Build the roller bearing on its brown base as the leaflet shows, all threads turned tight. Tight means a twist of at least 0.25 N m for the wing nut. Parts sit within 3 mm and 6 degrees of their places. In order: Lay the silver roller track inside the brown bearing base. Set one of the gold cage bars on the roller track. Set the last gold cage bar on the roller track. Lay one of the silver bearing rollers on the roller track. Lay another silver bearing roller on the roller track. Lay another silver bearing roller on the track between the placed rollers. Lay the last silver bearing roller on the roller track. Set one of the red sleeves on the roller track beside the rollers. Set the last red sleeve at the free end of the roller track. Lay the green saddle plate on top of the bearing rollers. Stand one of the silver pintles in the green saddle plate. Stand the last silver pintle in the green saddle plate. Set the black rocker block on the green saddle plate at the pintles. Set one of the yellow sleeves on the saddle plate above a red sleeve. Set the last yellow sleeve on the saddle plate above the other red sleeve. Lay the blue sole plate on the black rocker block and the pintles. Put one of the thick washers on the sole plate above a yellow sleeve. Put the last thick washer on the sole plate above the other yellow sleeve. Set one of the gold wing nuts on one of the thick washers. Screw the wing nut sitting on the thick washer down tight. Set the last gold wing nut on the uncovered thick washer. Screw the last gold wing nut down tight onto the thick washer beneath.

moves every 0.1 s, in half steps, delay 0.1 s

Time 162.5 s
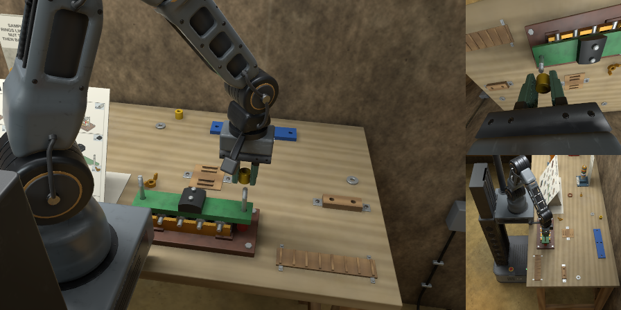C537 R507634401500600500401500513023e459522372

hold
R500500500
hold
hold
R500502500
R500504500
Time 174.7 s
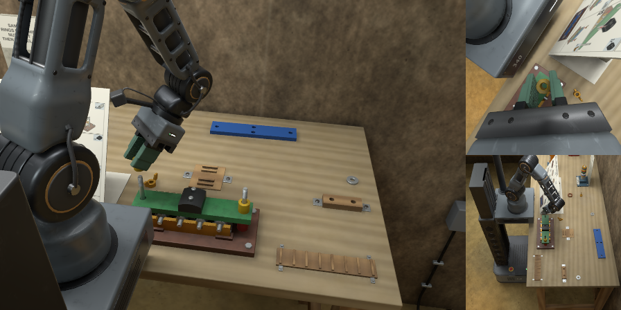C537 R452631408448577463441499581023e452523385

R500512494
R500504500500498500500
R500500500
hold
hold
R501502501
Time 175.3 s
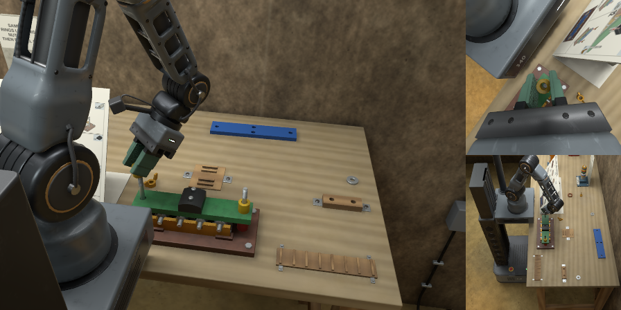C537 R452633406449577461439500579023e452524386

R503504503499500501500
R503508503
R500510500
R499510499
R500510500
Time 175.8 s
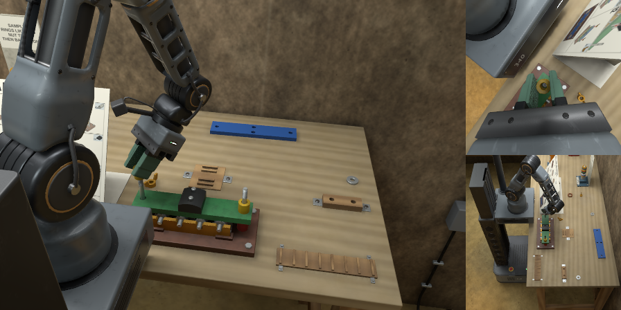C537 R452634406449576461439500579023e454525388

R501510501
R500510500
R500510500
R500510500
R500510500
